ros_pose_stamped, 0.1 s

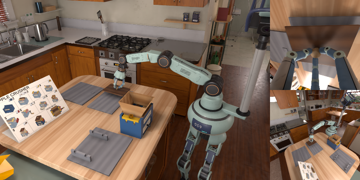R 219 -721 993, 21 -21 -96, 28 95 -15, 23, tips 0 -17 147, 18 11 146, -17 11 146. Base. Camera 1284 409 1845, -65 -57 -50, -65 76 -1
pose: {position: {x: 0.2190, y: -0.7208, z: 0.9933}, orientation: {x: 0.132, y: 0.980, z: -0.090, w: 0.118}}
gripper: {position: 0.0232}
thumb: {thumb_x: 0.0000, thumb_y: -0.0172, thumb_z: 0.1466}
index: {index_x: 0.0185, index_y: 0.0107, index_z: 0.1463}
middle: {middle_x: -0.0169, middle_y: 0.0112, middle_z: 0.1456}
base: {forward: 0.0000, left: 0.0000, turn_left: 0.000}

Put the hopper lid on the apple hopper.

pose: {position: {x: 0.2252, y: -0.7113, z: 1.0373}, orientation: {x: 0.132, y: 0.980, z: -0.090, w: 0.118}}
gripper: {position: 0.0084}
thumb: {thumb_x: 0.0000, thumb_y: -0.0043, thumb_z: 0.1406}
index: {index_x: 0.0023, index_y: 0.0009, index_z: 0.1373}
middle: {middle_x: -0.0031, middle_y: 0.0012, middle_z: 0.1378}
base: {forward: 0.0000, left: 0.0001, turn_left: 0.000}
